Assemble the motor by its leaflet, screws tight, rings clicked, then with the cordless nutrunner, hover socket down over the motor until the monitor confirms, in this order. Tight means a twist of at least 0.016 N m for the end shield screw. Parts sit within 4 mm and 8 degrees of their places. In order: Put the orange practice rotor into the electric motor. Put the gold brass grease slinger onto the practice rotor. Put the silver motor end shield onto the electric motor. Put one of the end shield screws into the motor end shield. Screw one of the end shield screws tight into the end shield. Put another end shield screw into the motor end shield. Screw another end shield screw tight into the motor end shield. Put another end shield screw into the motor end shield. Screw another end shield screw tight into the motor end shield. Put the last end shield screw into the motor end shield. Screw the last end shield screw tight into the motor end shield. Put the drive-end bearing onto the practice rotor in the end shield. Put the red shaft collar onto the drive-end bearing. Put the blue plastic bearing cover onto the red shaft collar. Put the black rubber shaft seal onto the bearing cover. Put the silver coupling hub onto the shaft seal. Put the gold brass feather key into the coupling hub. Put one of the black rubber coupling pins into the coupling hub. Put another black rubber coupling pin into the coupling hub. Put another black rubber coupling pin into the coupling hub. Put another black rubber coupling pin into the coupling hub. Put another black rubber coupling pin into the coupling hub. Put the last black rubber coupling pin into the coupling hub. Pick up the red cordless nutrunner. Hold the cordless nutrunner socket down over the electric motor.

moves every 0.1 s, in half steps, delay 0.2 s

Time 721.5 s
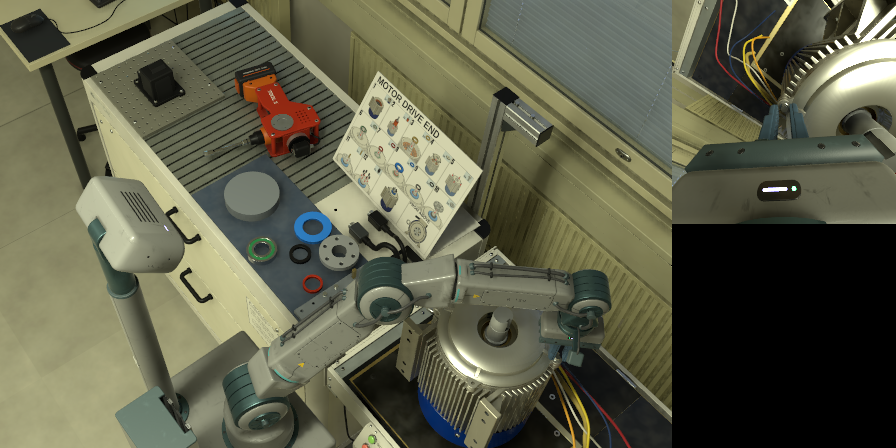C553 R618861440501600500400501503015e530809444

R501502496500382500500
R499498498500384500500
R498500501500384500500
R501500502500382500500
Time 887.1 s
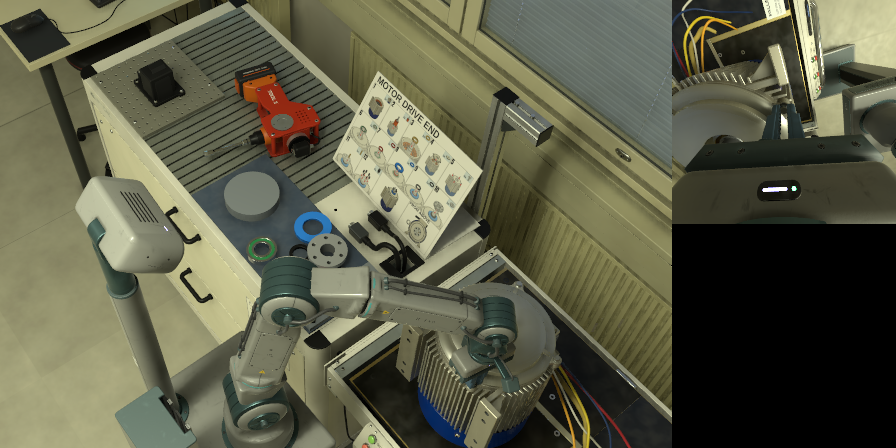C553 R574862426500600500410499457009e489787430

hold
hold
R500500500500502500510
R500500500500502500507
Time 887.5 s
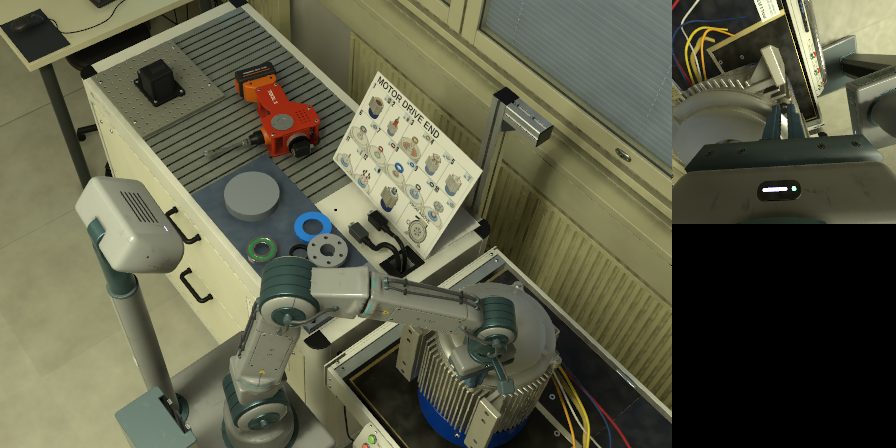C553 R574862426499600500406499465009e489787430

R502498501
R502484501
R501464502500500500503
R500440508500494500500
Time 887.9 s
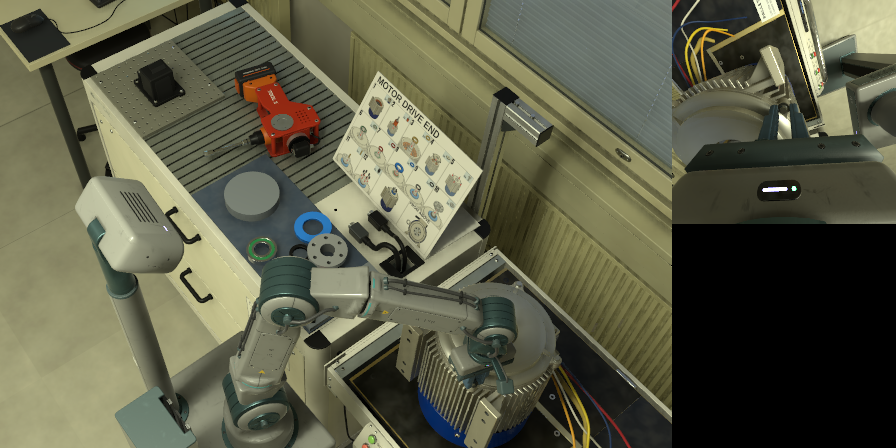C553 R574862426499600500406499465016e489787430

R499424519500486500504
R495420545500476500500
R491426569500468500505
R485452593500466500500
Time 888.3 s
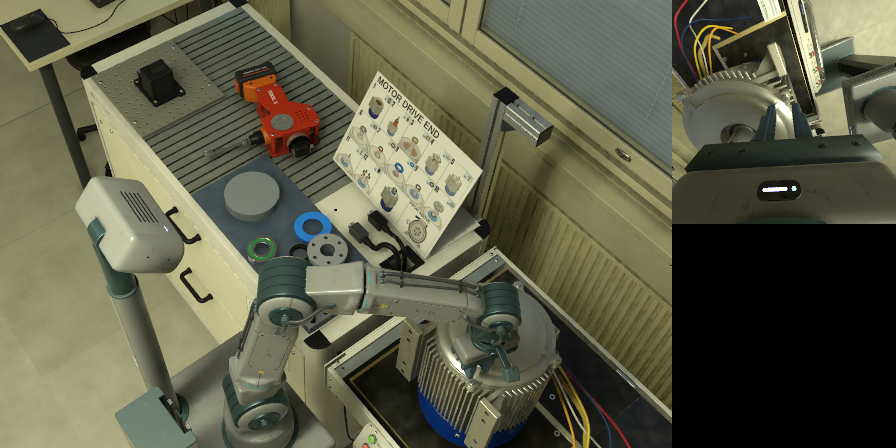C553 R574851428500600500408500461023e487787430

R481480608500468500504
R476504614501470502500
R472514615501470502504
R469522611500468500500
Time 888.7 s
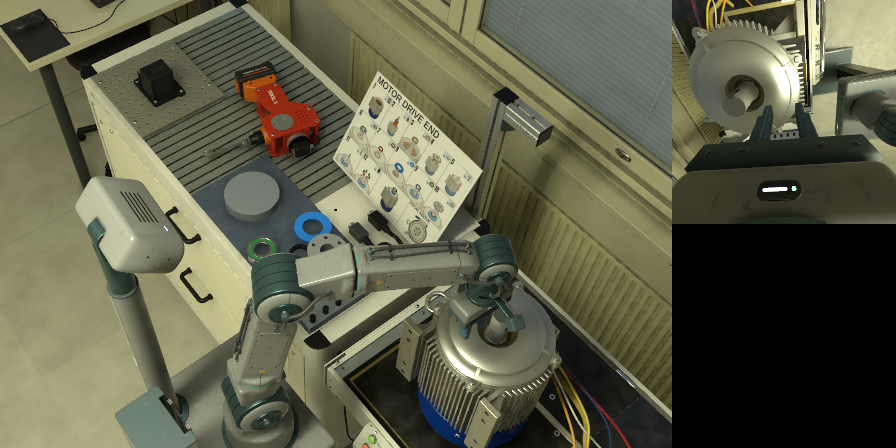C553 R571840446500600500419500441032e485787431

R465526611500468500504
R460530608502468499500
R457534604502468499505
R452534601502468499500
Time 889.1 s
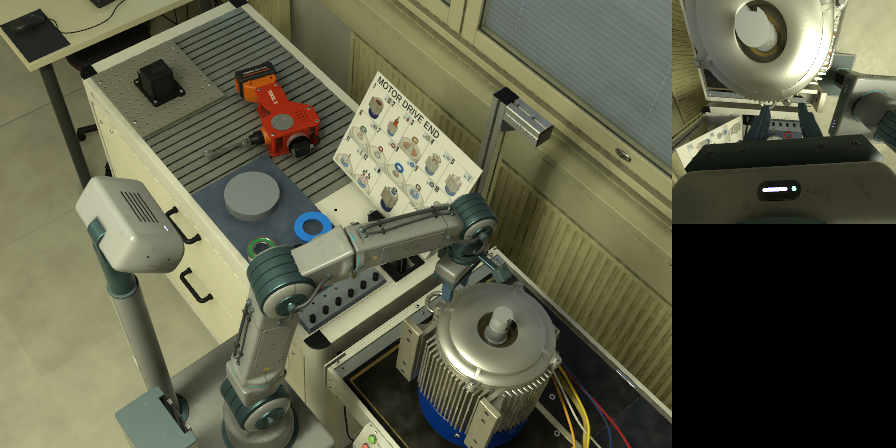C553 R565844469500600499435499424040e485787435

R448538601501466502504
R447542597501466502500
R443548591500466500505
R439552584502466499500
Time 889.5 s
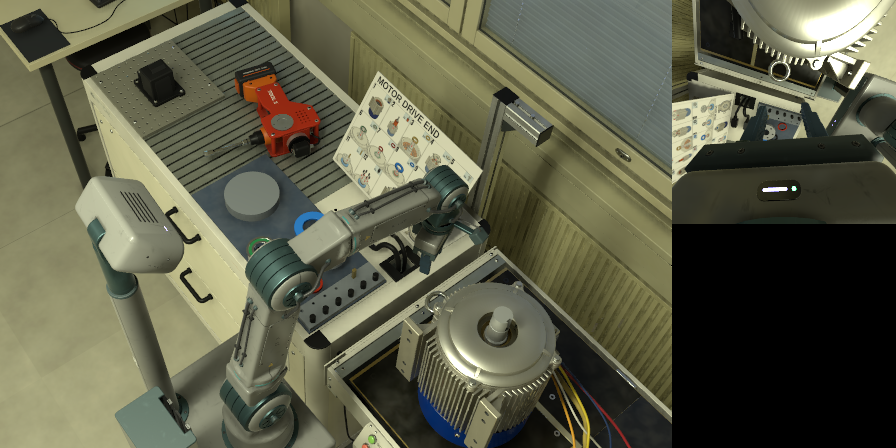C553 R555851490500600499454499411049e485787439

R436556581502466499504
R437562576500466500500
R436568573500464500505
R435570567502466501500
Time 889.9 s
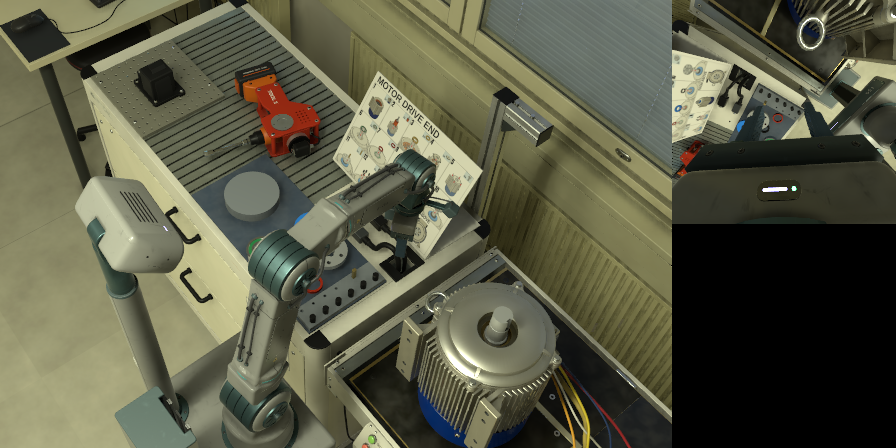C553 R543862508500600499477499403058e486788444

R432572563502466501504
R429572560500466500500
R428572558500466500505
R427572554502466499500
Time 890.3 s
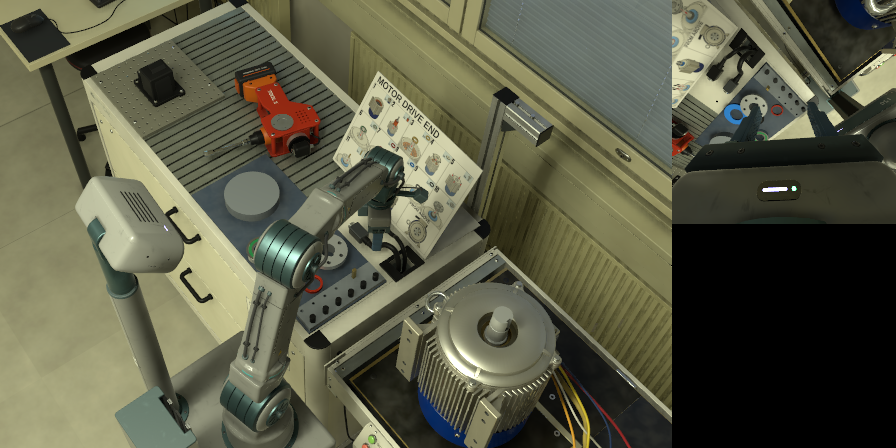C553 R529877522500600500502500400067e487790451

R425572553502468501504
R422572549500468500500
R420572548500468500504
R417570545500466500500
